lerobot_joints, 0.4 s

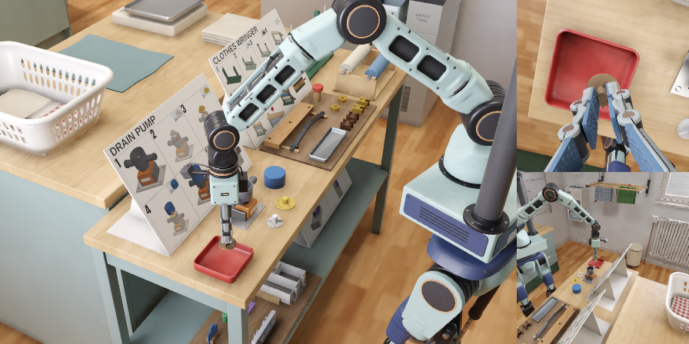R joints -45 48 10 88 -10 45 8, 375 436 84, 0 -1 -100, 77 -63 0, 12. Torso joints 441. Camera -443 1108 1051, 58 -55 -60, -69 -73 0
{"j1.pos": -45.1, "j2.pos": 48.3, "j3.pos": 9.7, "j4.pos": 88.2, "j5.pos": -10.4, "j6.pos": 44.7, "j7.pos": 8.3, "grip.pos": 9, "t1.pos": 441.2}

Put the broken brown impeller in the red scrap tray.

{"j1.pos": -46.3, "j2.pos": 53.0, "j3.pos": 9.3, "j4.pos": 87.1, "j5.pos": -11.6, "j6.pos": 41.2, "j7.pos": 8.0, "grip.pos": 0, "t1.pos": 441.2}
